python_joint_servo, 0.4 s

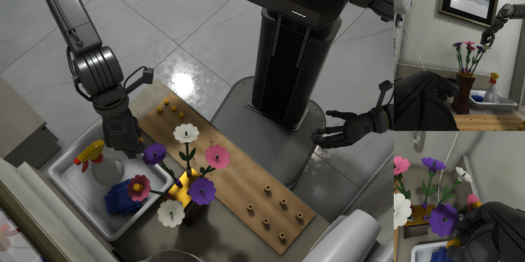R joints 105 44 -109 105 93 -55 27, 505 -115 1105, -24 -7 -97, 78 59 -23, 8, tips 14 32 103, 19 53 104, 4 52 102, -8 34 56, -18 33 50. L joints -55 13 21 115 122 -61 -61, 196 200 925, 15 -87 -47, -91 6 -40, 81, tips 13 11 103, 17 -89 104, 3 -90 106, -11 -90 102, -24 -88 86. Torso joints 835. Base. Camera 687 201 1912, -29 -25 -92, -52 85 -6
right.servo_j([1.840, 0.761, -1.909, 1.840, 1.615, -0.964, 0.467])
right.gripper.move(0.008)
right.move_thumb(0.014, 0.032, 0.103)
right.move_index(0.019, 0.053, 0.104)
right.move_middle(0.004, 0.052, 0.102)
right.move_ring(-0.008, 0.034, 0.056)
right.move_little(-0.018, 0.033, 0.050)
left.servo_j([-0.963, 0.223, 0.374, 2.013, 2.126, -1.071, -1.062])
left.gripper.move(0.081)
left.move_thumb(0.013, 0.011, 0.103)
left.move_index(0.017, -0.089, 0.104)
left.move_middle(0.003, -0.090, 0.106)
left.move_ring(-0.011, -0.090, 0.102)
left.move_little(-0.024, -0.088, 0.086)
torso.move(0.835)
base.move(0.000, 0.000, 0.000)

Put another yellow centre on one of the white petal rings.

right.servo_j([1.814, 0.381, -1.800, 1.325, 1.861, -1.121, 0.248])
right.gripper.move(0.000)
right.move_thumb(0.014, 0.040, 0.100)
right.move_index(0.019, 0.049, 0.103)
right.move_middle(0.004, 0.048, 0.101)
right.move_little(-0.017, 0.033, 0.050)
left.servo_j([-0.963, 0.223, 0.374, 2.013, 2.127, -1.072, -1.062])
